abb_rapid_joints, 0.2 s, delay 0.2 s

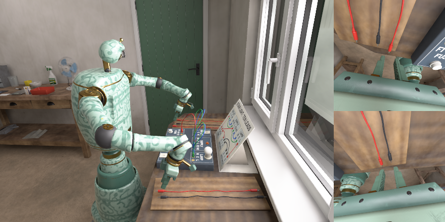R joints 81 55 -88 75 131 -122 -127, 453 -420 90, -39 -5 -92, 16 -99 -2, 25. L joints 72 50 -79 94 132 -125 -96, 414 295 83, -41 1 -91, -4 -100 1, 26. Torso joints 315. Base. Camera 623 -1114 717, -17 91 -37, 98 16 -7
T_ROB_R: MoveAbsJ [80.6,55.3,-87.6,75.4,130.8,-122.0,-127.2], vmax, fine, tool0;
T_ROB_R: g_MoveTo 25.5;
T_ROB_L: MoveAbsJ [71.7,50.5,-78.5,93.6,132.4,-124.9,-95.9], vmax, fine, tool0;
T_ROB_L: g_MoveTo 26.0;
Set_torso [315.0];
Set_base [0.0,0.0,0.0];

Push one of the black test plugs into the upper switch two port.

T_ROB_R: MoveAbsJ [79.1,55.2,-87.4,74.8,128.8,-121.0,-128.7], vmax, fine, tool0;
T_ROB_L: MoveAbsJ [71.7,50.4,-78.5,93.5,132.4,-124.9,-96.0], vmax, fine, tool0;
